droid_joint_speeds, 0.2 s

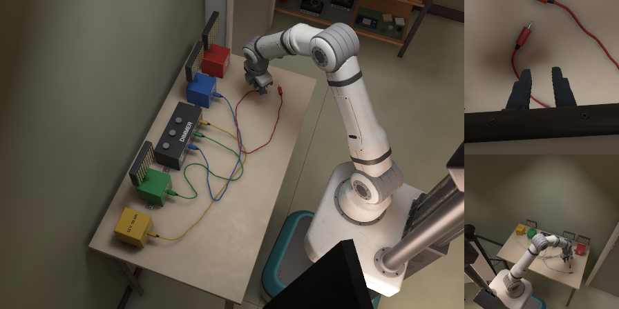R joints 27 37 102 -12 42 104, 524 -270 91, -8 -11 -99, -85 53 1, 25. Torso joints 523. Base. Camera 228 683 1416, 18 -44 -88, -90 -43 3

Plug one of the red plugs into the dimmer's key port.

[0.09, 0.14, -0.25, 0.00, 0.21, 0.63, 0.77, 0.000, 0.000, 0.000, 0.00]
